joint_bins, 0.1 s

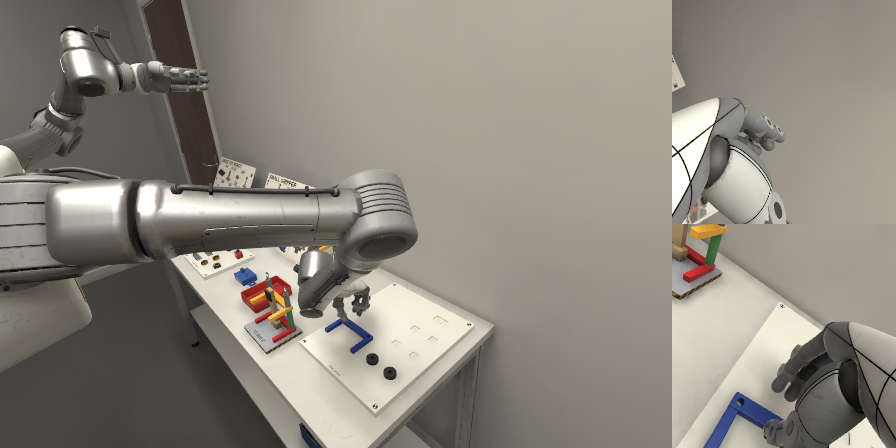R joints 68 56 -116 107 14 -54 128, 613 -260 65, 1 5 -100, 96 -27 0, 28, tips 15 29 134, 25 73 135, 7 72 135, -11 44 71. L joints 71 66 -20 131 -133 85 -31, 582 132 694, 66 -75 -11, -74 -67 12, 104, tips 9 10 133, 25 -112 135, 7 -113 135, -11 -113 131. Torso joints 899. Base. Camera 8 -705 684, 72 55 -42, 57 -81 -9

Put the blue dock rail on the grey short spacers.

127 128 128 127 127 128 128 69 128 128 128 128 128 128 128 128 128 128 128 128 128 128 128 128 128 128 128 255 128 128 128 128 128 128 128 128 128 128 128 128 128 128 128 128
